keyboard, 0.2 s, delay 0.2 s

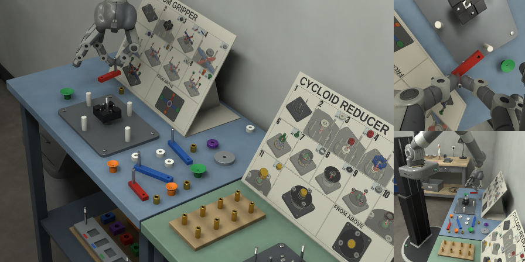R -186 825 1599, -3 100 0, -100 -3 -2, 1, tips 0 -14 175, 30 102 173, 0 11 178, -30 101 174. Camera 962, 3 55 83, 100 -5 0

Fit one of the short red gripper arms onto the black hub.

> d15 s30 e3 j1 x1
